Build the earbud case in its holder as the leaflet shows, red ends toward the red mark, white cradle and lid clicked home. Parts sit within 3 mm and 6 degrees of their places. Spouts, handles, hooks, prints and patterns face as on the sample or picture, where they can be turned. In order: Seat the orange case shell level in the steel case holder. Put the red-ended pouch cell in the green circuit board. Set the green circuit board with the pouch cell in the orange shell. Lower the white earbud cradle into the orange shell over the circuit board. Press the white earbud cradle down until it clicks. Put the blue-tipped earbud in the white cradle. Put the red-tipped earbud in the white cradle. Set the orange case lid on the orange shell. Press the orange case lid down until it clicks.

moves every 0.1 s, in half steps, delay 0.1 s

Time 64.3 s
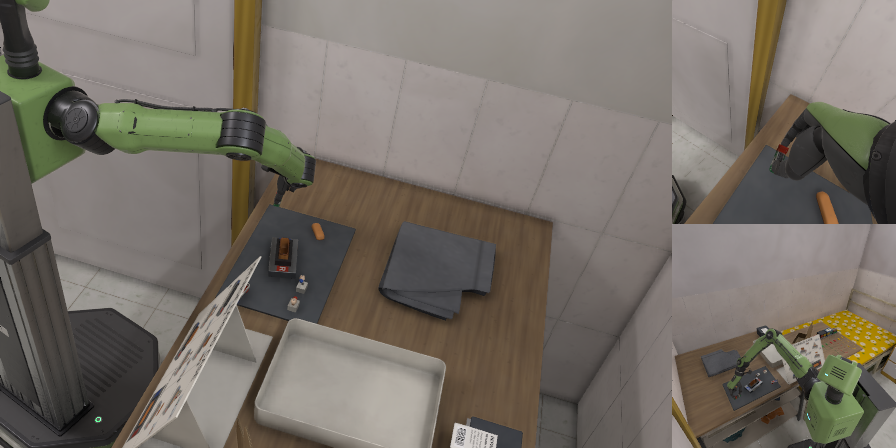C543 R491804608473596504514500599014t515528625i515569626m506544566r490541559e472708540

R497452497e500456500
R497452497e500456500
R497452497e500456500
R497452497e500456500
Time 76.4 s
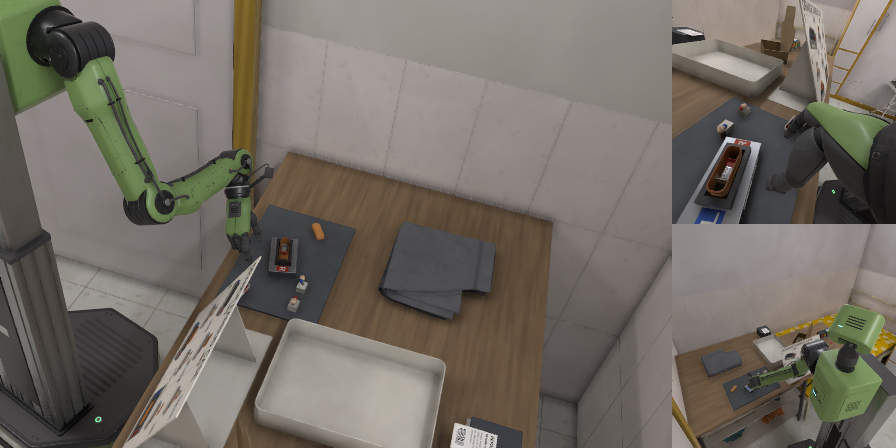C543 R477814559537593494479502402046t515505625i515588626m506544574r490541566e423756530

hold
hold
hold
B500500495
B500500481
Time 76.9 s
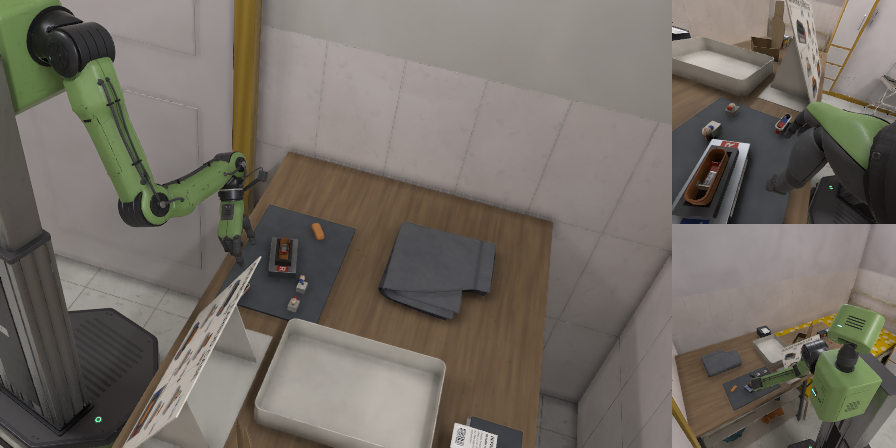C543 R475815559537593493477502403046t515505625i515588626m506544574r490541566e422757529

R498500498 B500500463
B500500450
B500500448
R500500500500502500500 B500500455
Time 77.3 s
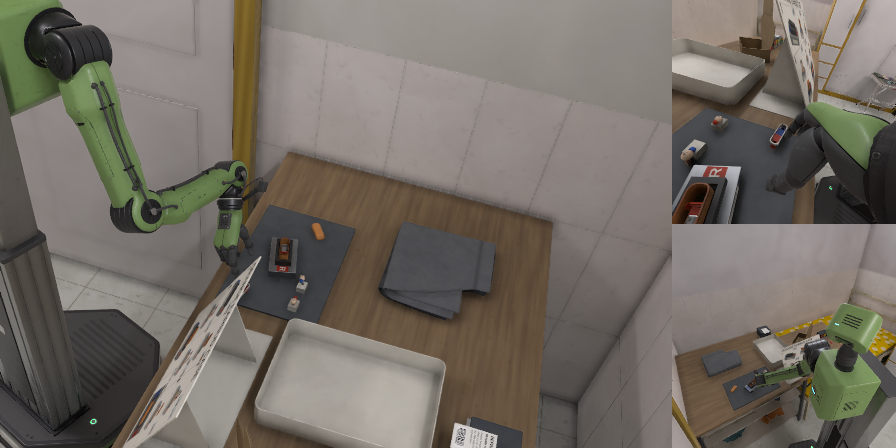C543 R473815544536593489466502406046t515505625i515588626m506544574r490541566e417757519

B500500473
R502500502500500500500
R502498502
hold
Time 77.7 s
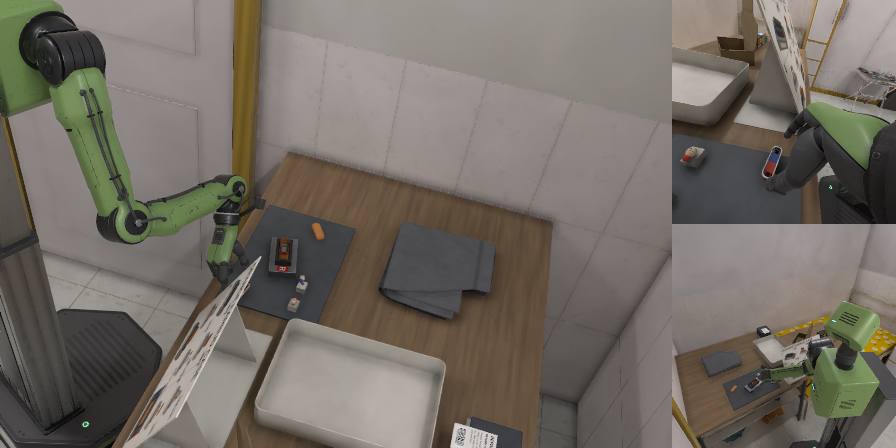C543 R472815535535593487459502409046t515505625i515588626m506544574r490541566e415757516

R500500500
hold
hold
hold
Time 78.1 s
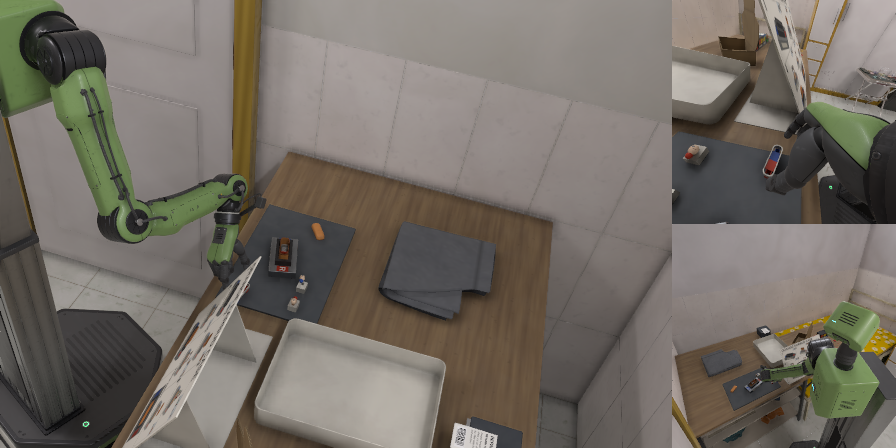C543 R472815535535593487459502409046t515505625i515588626m506544574r490541566e415757516

R507506495498502502500
R515516489497504503500
R512524490497504503500
R505528495499504504500
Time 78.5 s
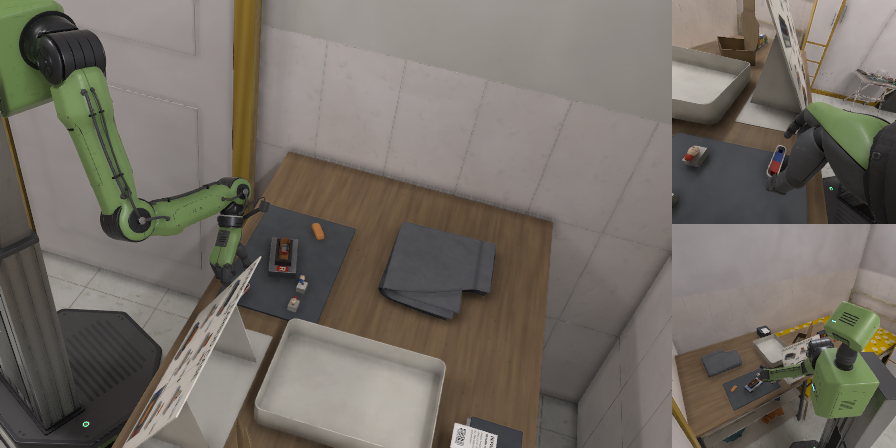C543 R474818534533593484457500410046t515505625i515588626m506544574r490541566e416757518

R500526500502502502500
R500518502502500502500
R500510502
hold
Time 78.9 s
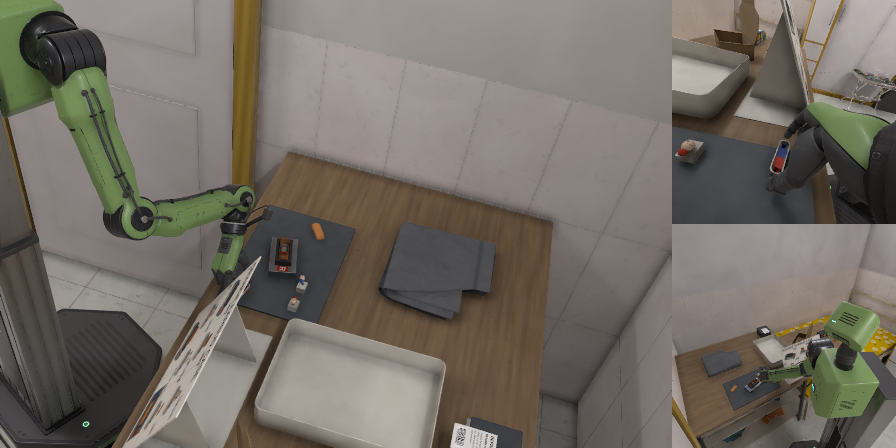C543 R474822534531594485456500410046t515505625i515588626m506544574r490541566e417758520

hold
Rt500503500i500497500
Rt500504500i500496500
Ri500496500
Rt500503500i500496500
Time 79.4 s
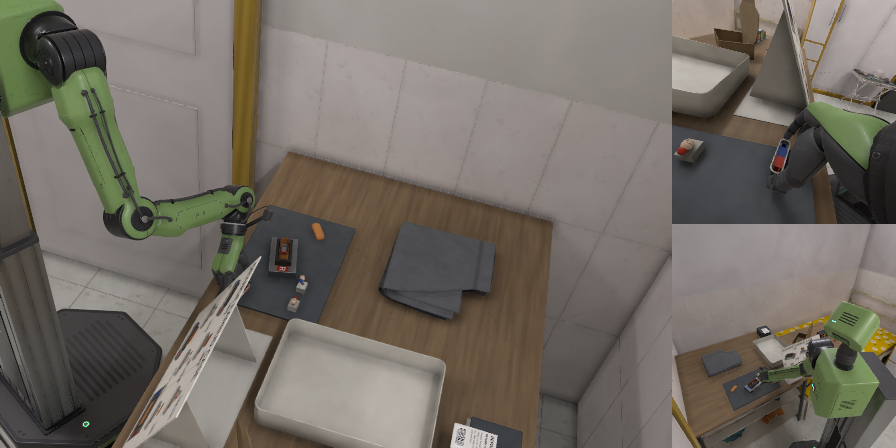C543 R474822534531594485456500410040t515508625i515584626m506544574r490541566e416758520

Rt500503500i500496500
Rt500503500i500495500
Rt500503500i500495500
Rt501500500i500499500
Rt500505500i500496500m500500499r500500499
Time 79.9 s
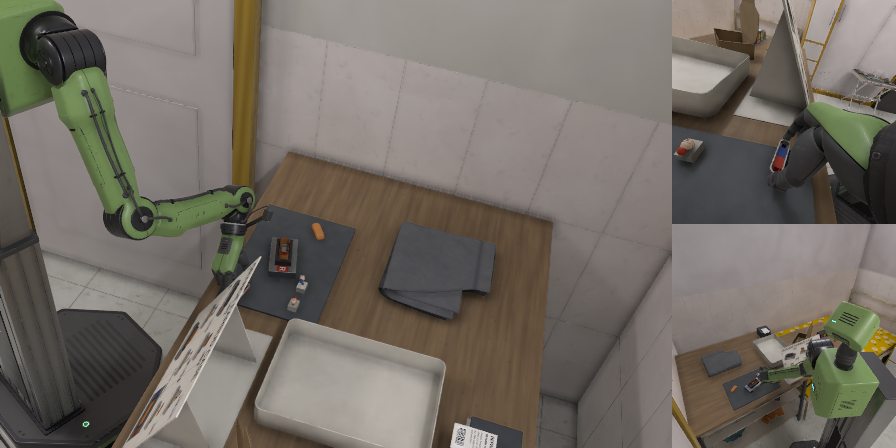C543 R474822534531594485456500410037t515510625i515580626m506544574r490541566e416758520

Ri500495500m500500497r500500497
Rt500506499i501494499
Rt500506499i501494499m500500497r500500497
Rm500500497r500500497
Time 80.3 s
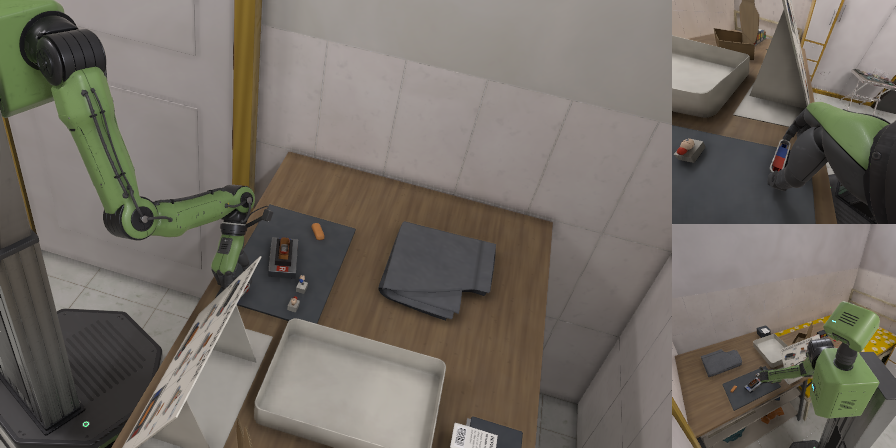C543 R474822534531594485456500410036t515511624i515580625m506544571r490541563e416758520

Rm500500497
Rm500500497r500501498
R500496500
R502484502502492498500
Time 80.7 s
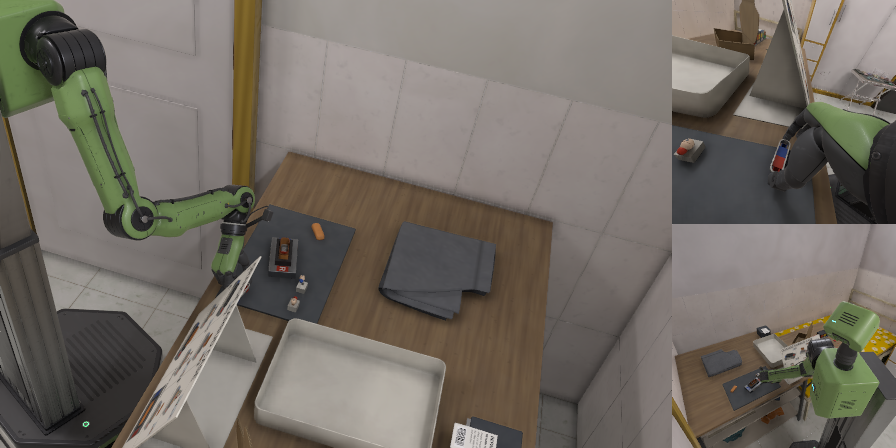C543 R474822534531594485456500410036t515511624i515580625m506544567r490542560e416758520

R503470505503484495500
R505464505508476493500
R507466508508470491500
R509470508510466492500
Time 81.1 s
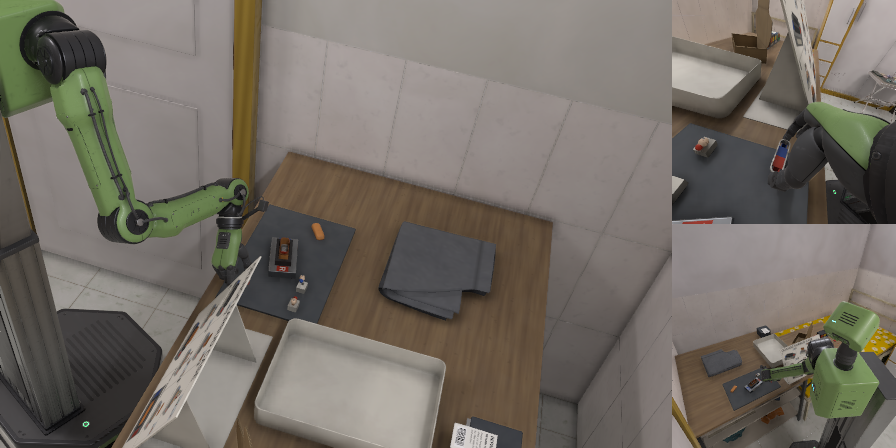C543 R475815535537593495472505404036t515511624i515580625m506544567r490542560e415755513

R510470508508464491500
R510472508508462491500
R511472506506462491500
R511472506504462493500
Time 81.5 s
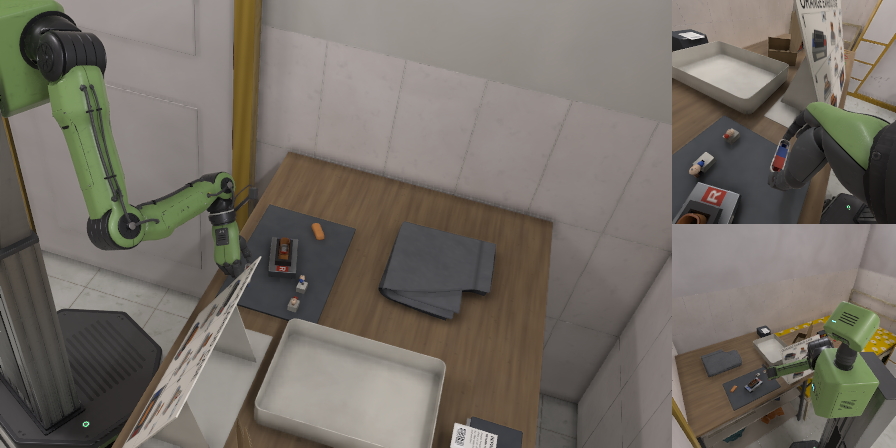C543 R477810537541591509496511401036t515511624i515580625m506544567r490542560e413751505

R512474509504464493500
R512474509501464494500
R512474509499462494500
R512476509499462496500
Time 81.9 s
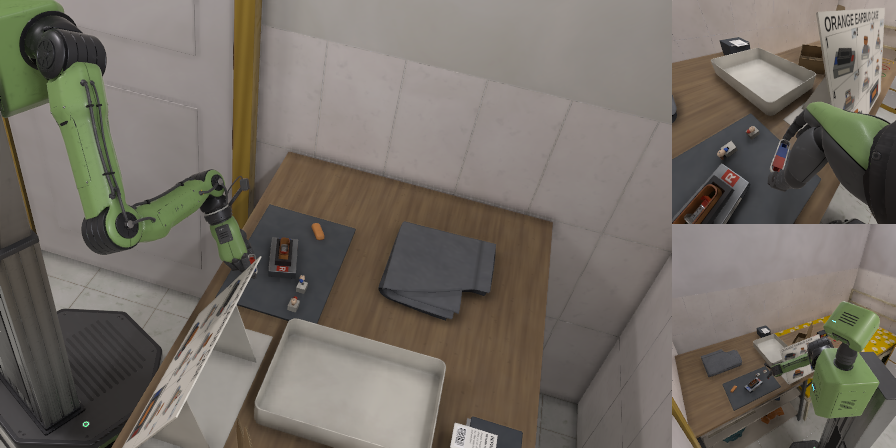C543 R480803540541588523528512405036t515511624i515580625m506544567r490542560e415741493

R512478511499462496500
R512478511497462495500
R512478513495462497500
R514480513495462497500
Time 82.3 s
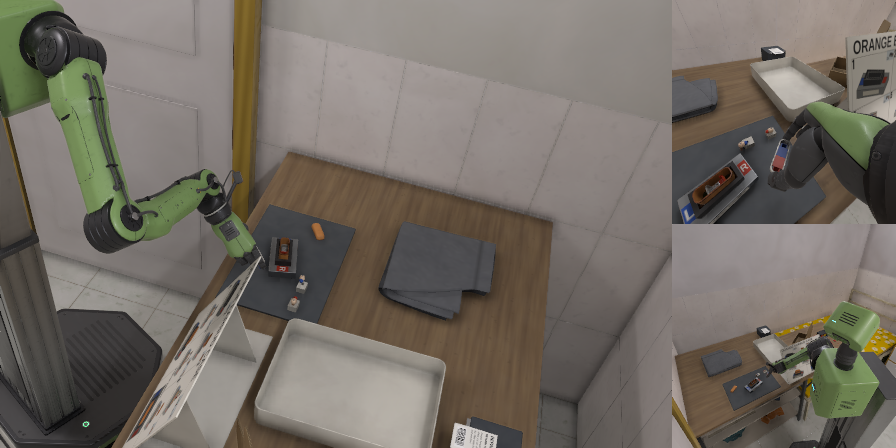C543 R483798542535588532554509416036t515511624i515580625m506544567r490542560e420731487

R513482515495462497500
R513486515494464499500
R513488515494464499500
R515488516494464499500
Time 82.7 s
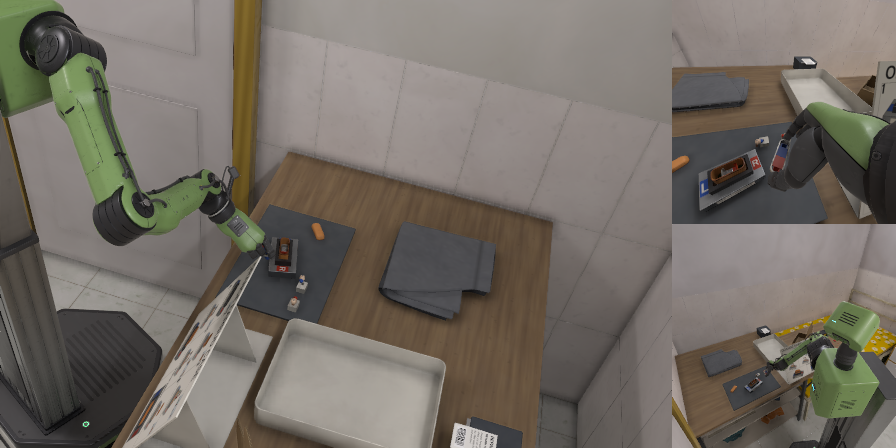C543 R485795546527589537575505434036t515511624i515580625m506544567r490542560e427720484

R517488518492462498500
R516490520494462499500
R516492520494462499500t501506500i500494500r500500499
R516492520494462499500
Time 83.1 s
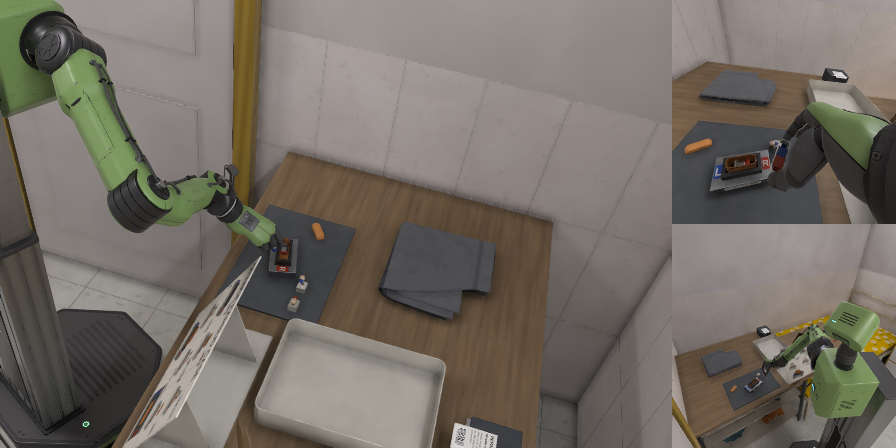C543 R489793550517591539591501458036t515511624i515580625m506544567r490542559e435710484

R516494522496462499500
R516494522496462501500
R516494520496462501500
R518492522498462502500
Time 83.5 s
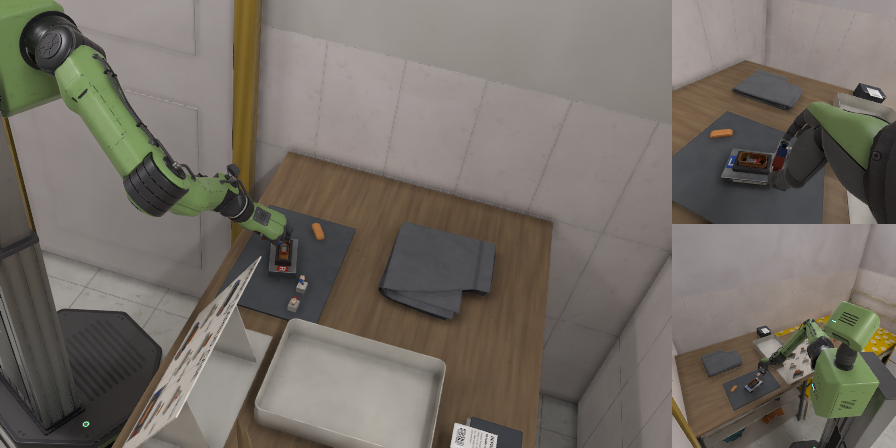C543 R492792554505592539599501485036t515511624i515580626m506544567r490542559e442702486

R518492522500462500500
R516490522500464500500
R514488519500464500500
R514486519502462502500
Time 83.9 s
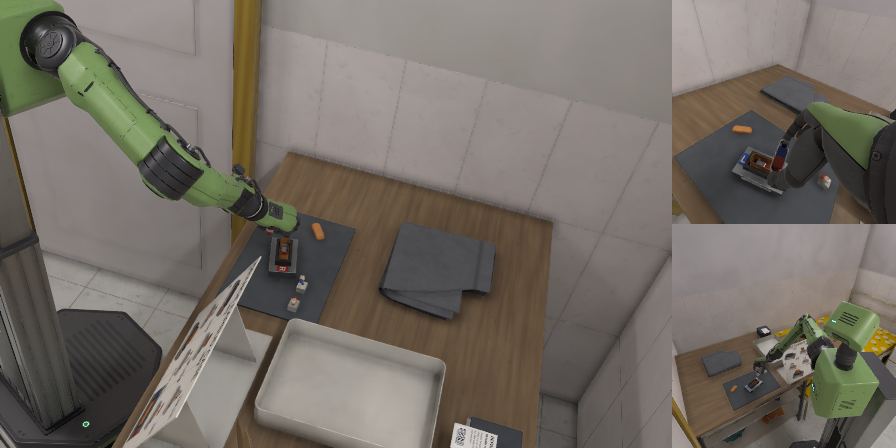C543 R495790559494592538599501512036t515511624i515580626m506544567r490542559e448695490

R513484517502462502500
R511482517502462500500
R509478514504462501500
R510474512505462503500
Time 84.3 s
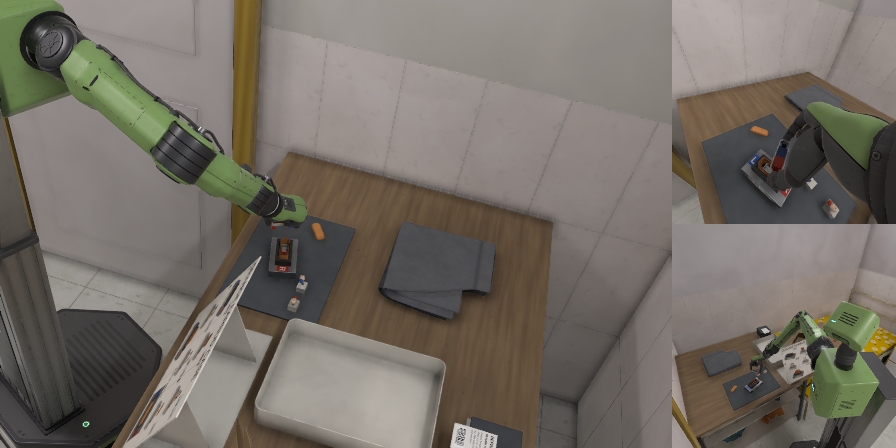C543 R497786562482592536592502540036t515511624i515580626m506544567r490542559e453690494

R508472510503462503500
R506470510504462501500
R505466507506462501500
R505462505506462501500
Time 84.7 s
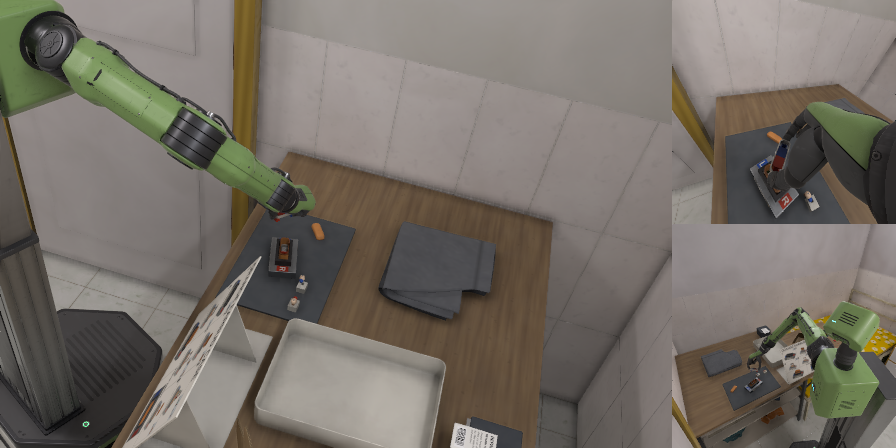C543 R498780564471590532576501564036t515511624i515580626m506544567r490542559e456685498

R503460503504462499500
R502458502504462499500
R500456502504464499500
R497454503502464498500
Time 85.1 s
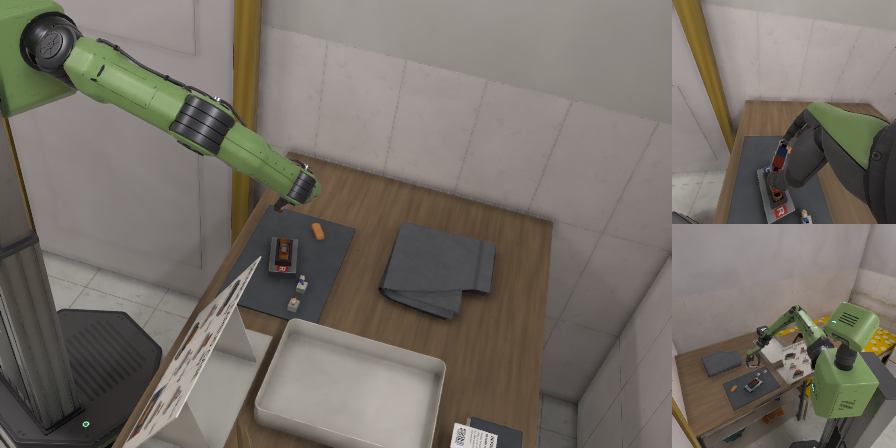C543 R498771564464589526556498583036t515511624i515580626m506544567r490542559e459680503

R497454503500462498500
R497456503498462498500
R499458506499462496500
R500460508497464493500t499506500
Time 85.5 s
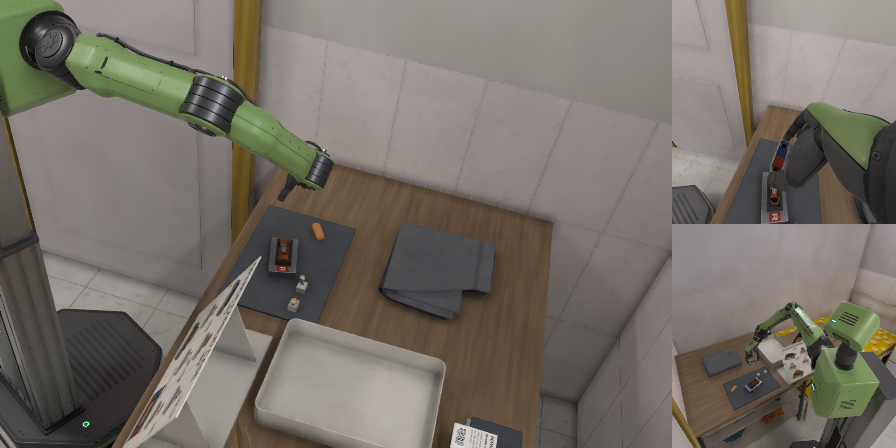C543 R498761565460591515530497595036t515511624i515580626m506544567r490542559e463673510

R502464511498464491500
R501472513496468491500
R503476513496474491500
R504482511495480493500
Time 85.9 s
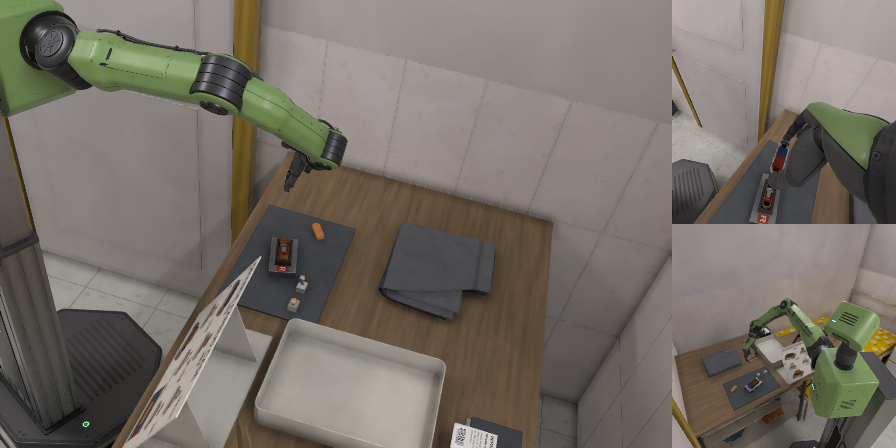C543 R499755567464593504507499600036t514511624i515580626m506544567r490542559e466667518

R502486509497484495500
R501492506498490498500
hold
hold
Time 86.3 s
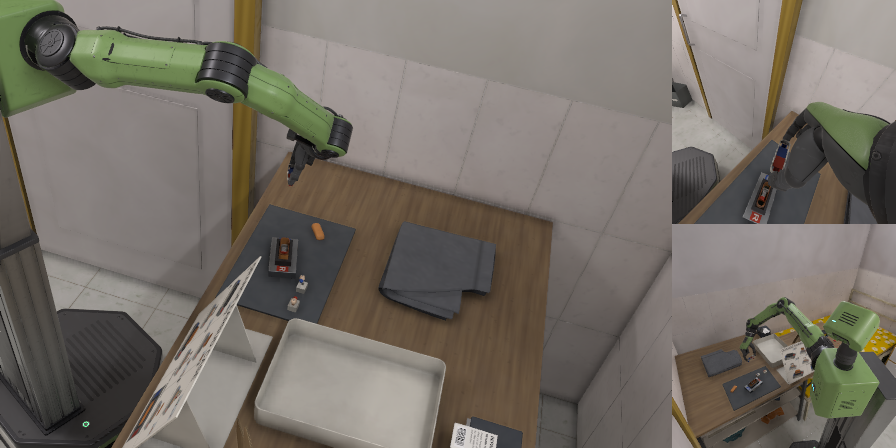C543 R499753568467594499499500600036t514511624i515580626m506544567r490542559e467665521

hold
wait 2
R500506500e500506500
R500514500e500516500
R500526500e500526500
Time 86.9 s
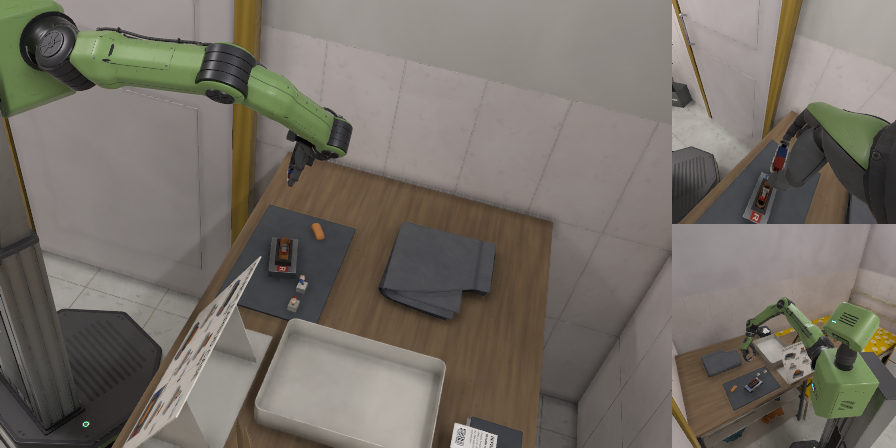C543 R499755568466594499499500600036t514511624i515580626m506544567r490542559e467667521

R500534500e500536500
R500544500e500542500
R500552502e500546500
R500558502e500548500
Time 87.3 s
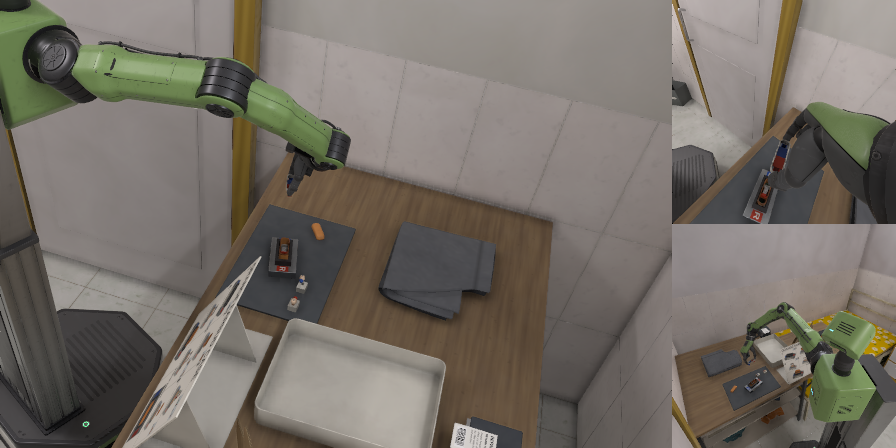C543 R499764568467594499499500600036t514511624i515580626m506544567r490542559e467675521

R502550500e500546500
R502546500t501506500e500544500
R502546502e500544500
R502548502e500544500
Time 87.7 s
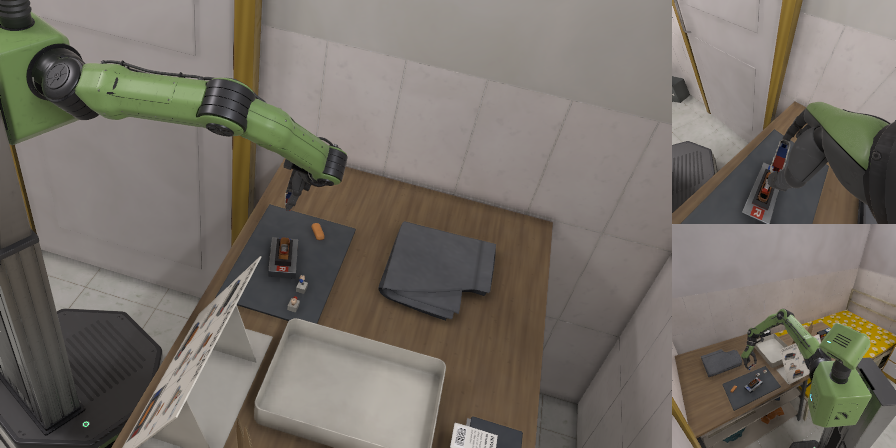C543 R499775568467594499499501600036t515511624i515580626m506544567r490542559e467686521

R502548502e500544500
R502546502e500544500
R502544502e500544500
R502546500e500546500
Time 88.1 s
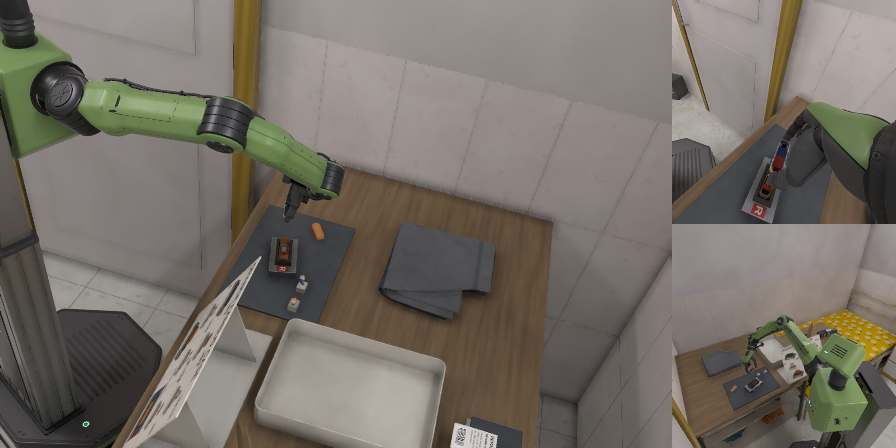C543 R499785568467594499499501600036t515511624i515580626m506544567r490542559e467696521

R502546500e500544500
R500546500e500544500
R502546502e500544500
R502546502e500544500
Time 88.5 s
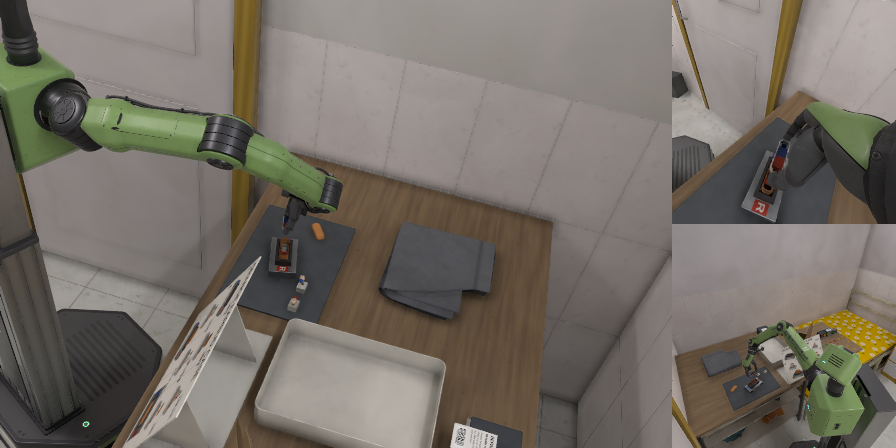C543 R499794568467594499499501600036t515511624i515580626m506544567r490542559e467706521

R502546502e500544500
R502546500e500544500
R502542500e500544500
R500532500e500540500
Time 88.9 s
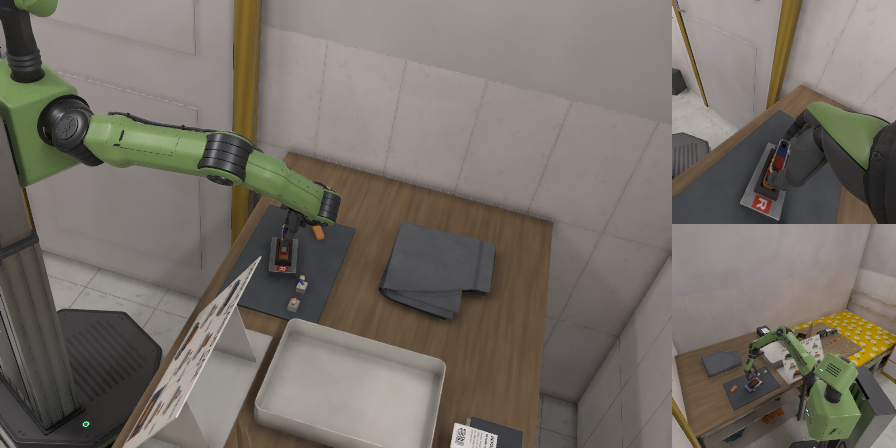C543 R499804568467594499499501600036t515511624i515580626m506544567r490542559e467716521

R500520502e500526500
R500508502
hold
hold
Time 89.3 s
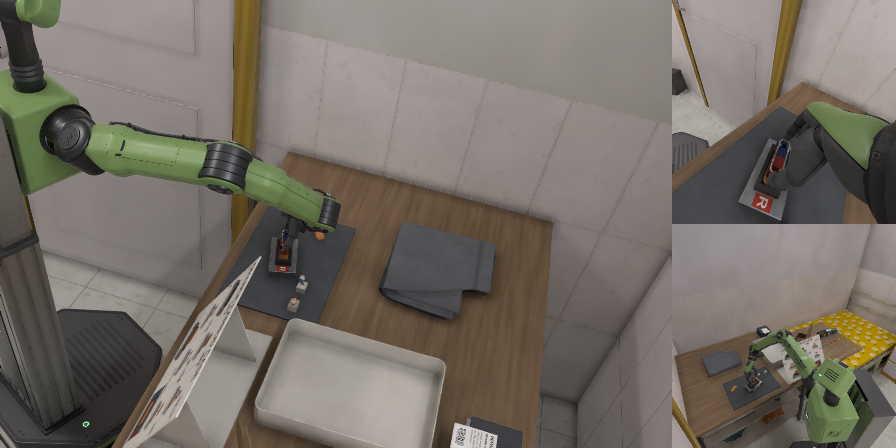C543 R499806568466594500499500600036t515511624i515580626m506544567r490542559e467719521

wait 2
R498500500
R498498500500502502500
R498498500
R498498500500500502500
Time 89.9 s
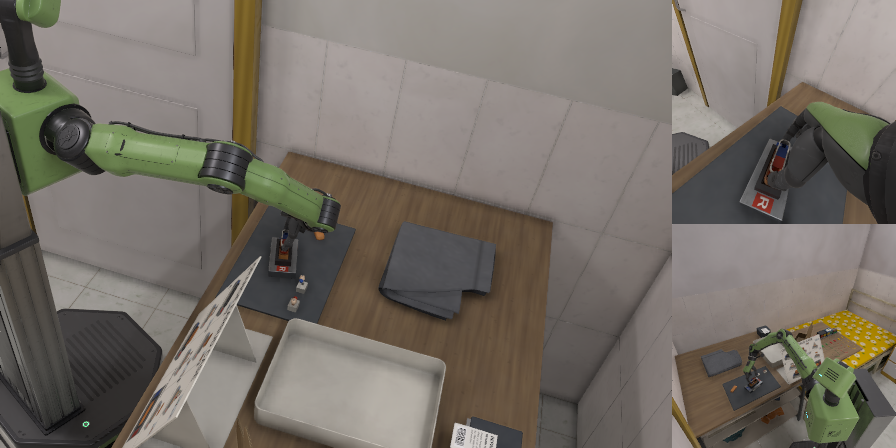C543 R499806568466594500500500600036t515511624i515580626m506544567r490542559e466719521

hold
hold
hold
R500504500
R500518500e500518500
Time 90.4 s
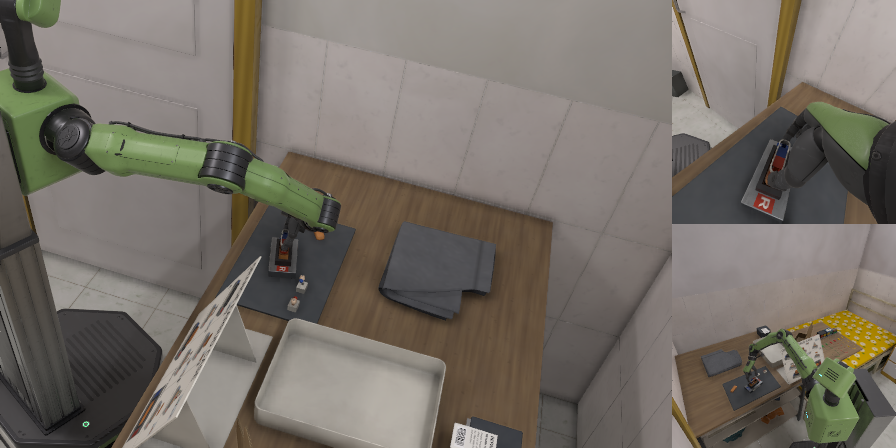C543 R499806568465594499499500600036t515511624i515580626m506544567r490542559e467719521

R500530500e500534500
R500534500e500536500
R502522502e500522500
R500508502
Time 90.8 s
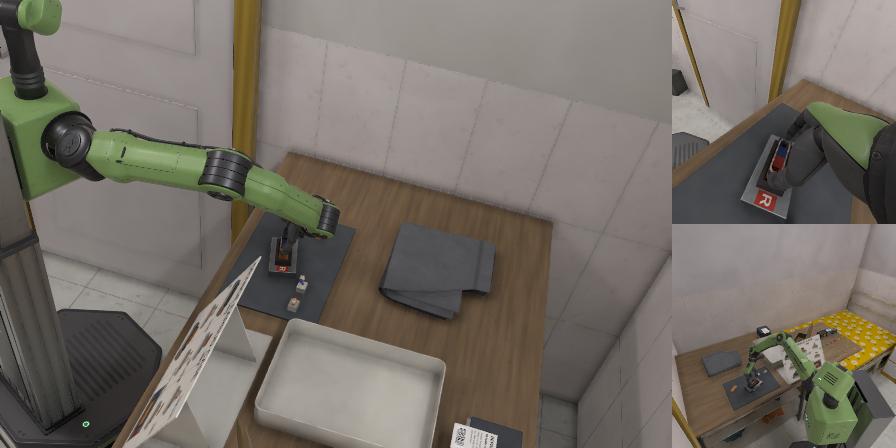C543 R499812568465594499499500600036t515511624i515580626m506544567r490542559e466725521

hold
hold
hold
hold
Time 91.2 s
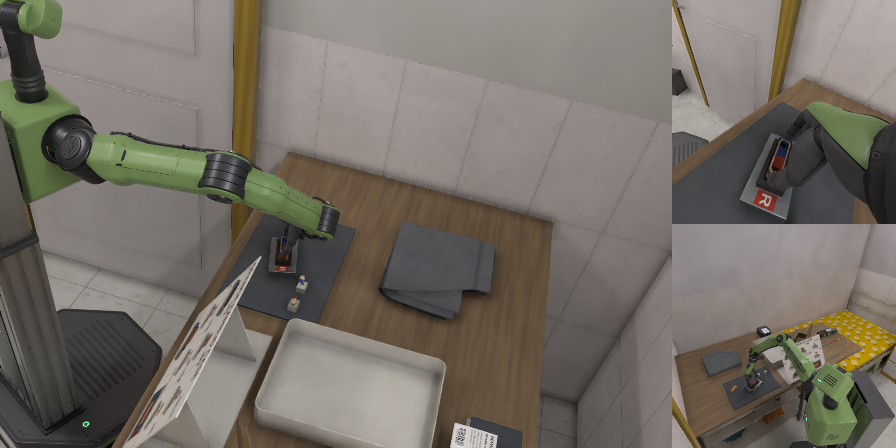C543 R499812568465594500499500600036t515511624i515580626m506544567r490542559e466725521

Rt500503500i500497500
Rt500501500i500499500
Rt500499500i500501500
Rt500497500i500503500
Rt500496500i500504500
Rt500495500i500507500m500500502r500500502
Rt500498500m500500504r500499504
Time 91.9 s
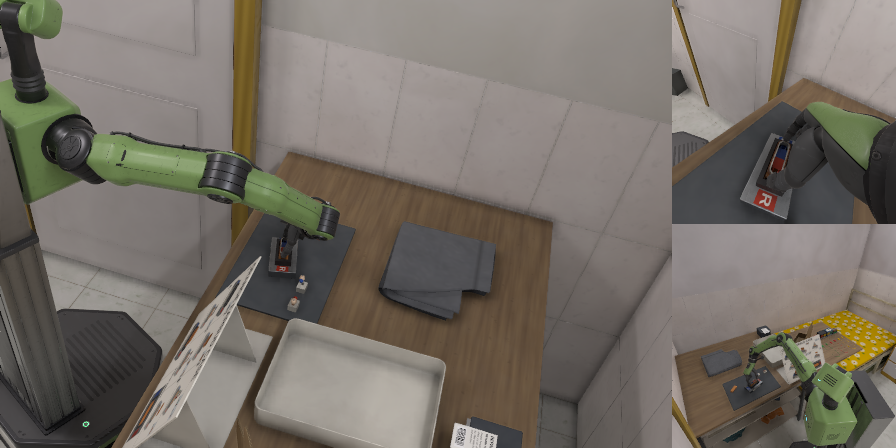C543 R499813568465594500499500600041t515507625i515584626m506544567r490542559e466725521

Ri500502500m500500505r500499505
Rm500500505r500499504
Rr500500503
Rr500500502
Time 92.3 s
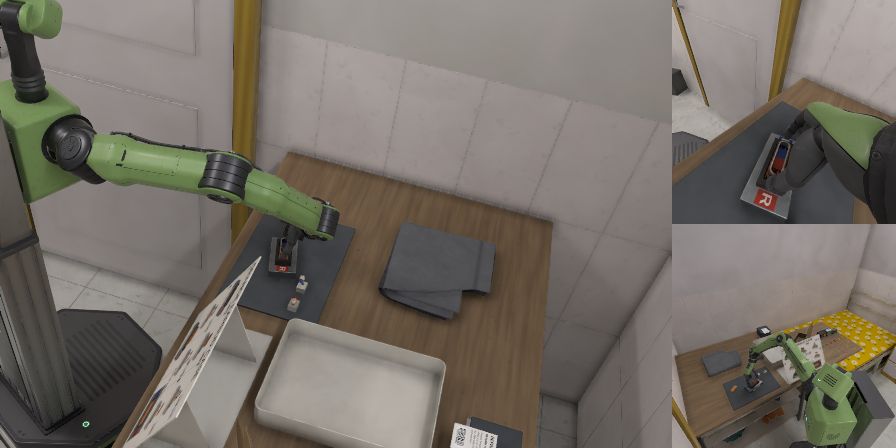C543 R499813568465594499499500600044t515506624i515587626m506543573r490540564e466725521

Rm500500501
hold
R500496500
R500486500e500486498
R500470500e500470498
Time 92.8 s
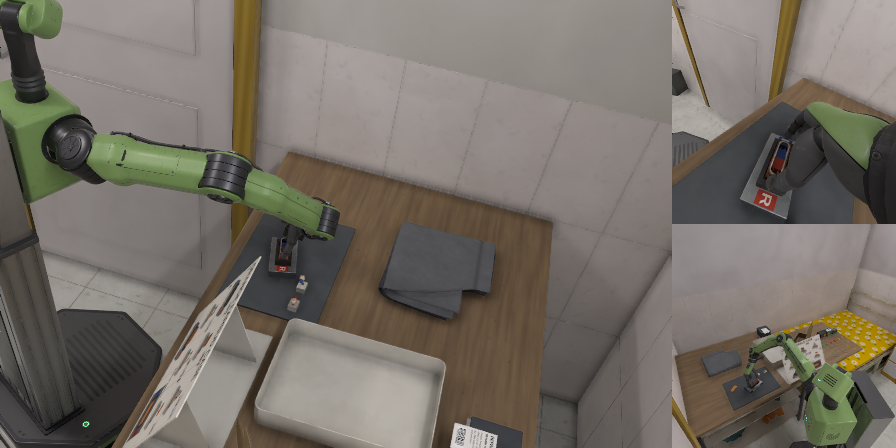C543 R499811568465594500499500600044t515506625i515587626m506543574r490540566e466724521

R498456500e500458498
R498446500e500454500
R498446500e500454500
R498450500e500454500
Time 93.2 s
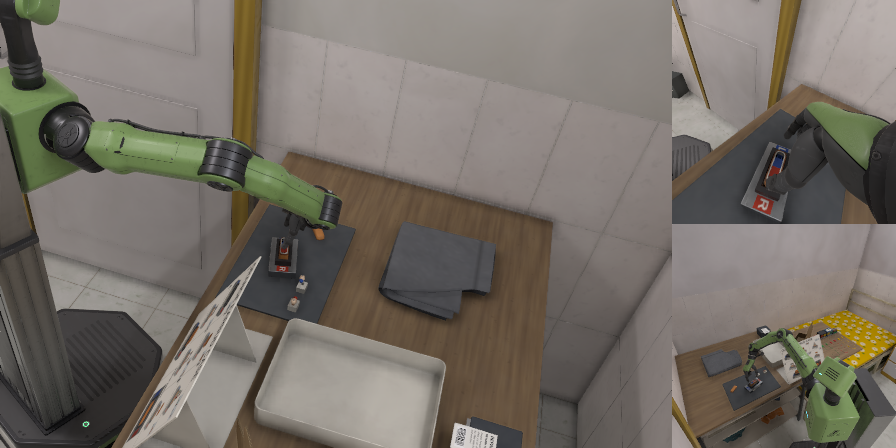C543 R499801568464593500499500600044t515506625i515587626m506543574r490540566e466714521

R496452499e500456500
R498454500e500456500
R498456500e500456500
R498462500e500458498
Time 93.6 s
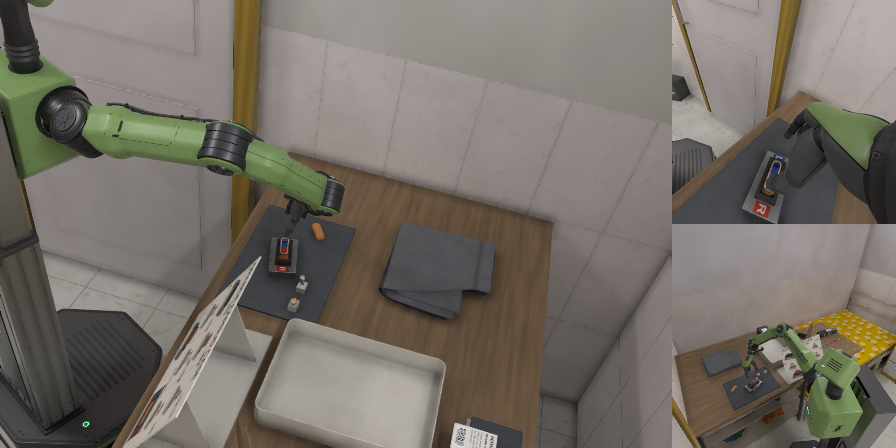C543 R499791568464593500499500600044t515506625i515587626m506543574r490540566e466704521

R498476500e500470498
hold
hold
hold
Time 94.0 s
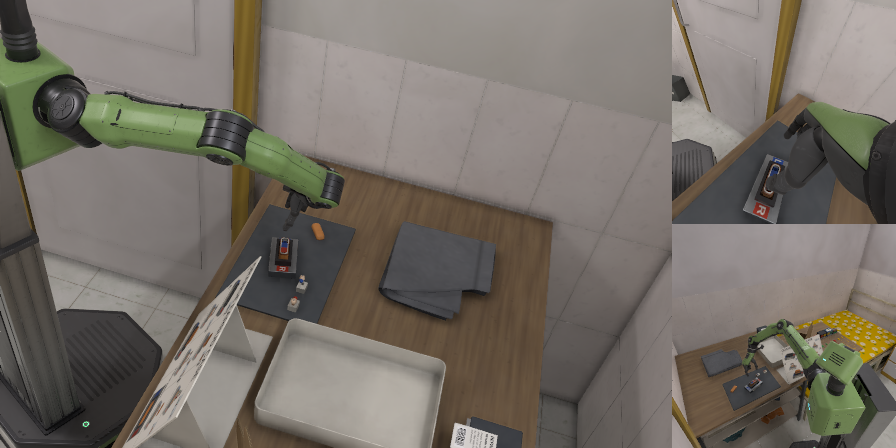C543 R499788568465594499499500600044t515506625i515587626m506543574r490540566e467701521

hold
hold
R498522502502500490500t500504500i500496500
R496546499504498480500
R494564499504498474500t500504500i500496500
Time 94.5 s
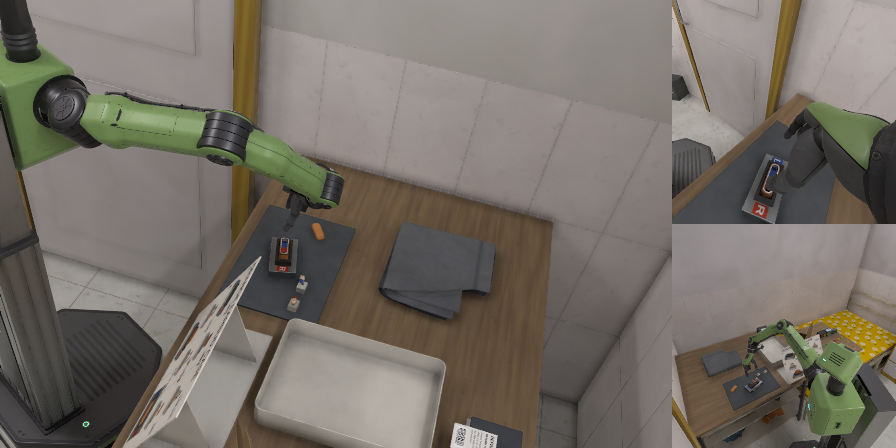C543 R499791568469595500499499600041t515508625i515585626m506543574r490540566e466702520

R494566499502500470500t500503500i500496500
R494560501502500470500t500504500i500495500
R496548501500502473500i500496500
R496538501497502477500t500503500i500495500
